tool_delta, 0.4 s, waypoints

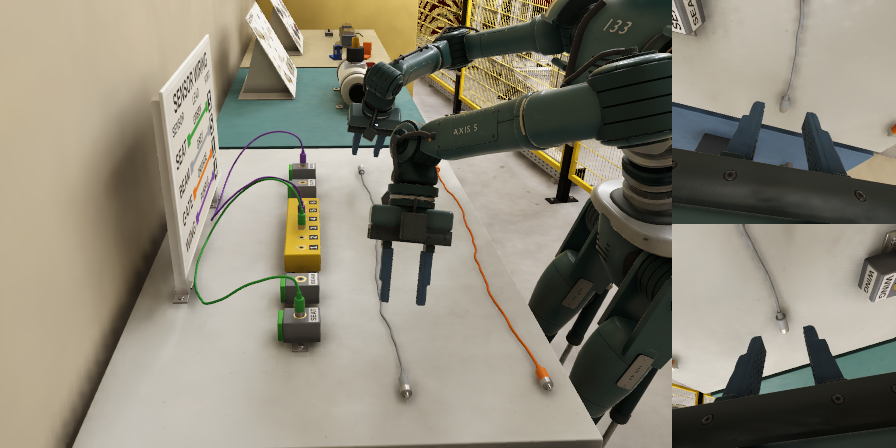R 71 489 1344, -14 88 45, -99 -13 -6, 39. L 95 472 715, -9 89 -45, 100 9 -2, 39. Base. Camera 568, 0 45 89, 100 0 0

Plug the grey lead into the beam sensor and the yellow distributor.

R501499513502487480500 L485503538498485517500 B500500500
